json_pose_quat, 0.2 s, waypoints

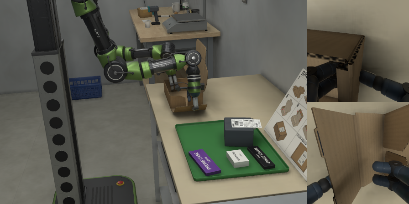R 535 -210 870, 1 37 -93, 1 93 37, 44, tips 0 -31 130, 12 30 130, -12 29 131. L 498 123 831, 12 -16 -98, 2 99 -16, 2, tips 0 8 123, 12 -11 130, -12 -11 129. Base. Camera 210 -1882 1589, 8 92 -38, 99 -11 -5
{"right": {"position": [0.535, -0.210, 0.870], "rotation": [0.002, 0.006, 0.982, 0.187], "gripper": 0.044, "thumb": [0.000, -0.031, 0.130], "index": [0.012, 0.030, 0.130], "middle": [-0.012, 0.029, 0.131]}, "left": {"position": [0.498, 0.123, 0.831], "rotation": [0.063, 0.006, 0.995, -0.080], "gripper": 0.002, "thumb": [0.000, 0.008, 0.123], "index": [0.012, -0.011, 0.130], "middle": [-0.012, -0.011, 0.129]}, "base": [0.000, 0.000, 0.000]}

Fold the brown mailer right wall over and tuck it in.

{"right": {"position": [0.537, -0.193, 0.901], "rotation": [0.002, 0.006, 0.977, 0.214], "gripper": 0.043, "middle": [-0.012, 0.030, 0.131]}, "left": {"position": [0.496, 0.122, 0.818], "rotation": [0.058, 0.007, 0.995, -0.078], "gripper": 0.000, "thumb": [0.000, -0.003, 0.119], "index": [0.012, 0.004, 0.123], "middle": [-0.012, 0.002, 0.123]}, "base": [0.000, 0.000, 0.001]}
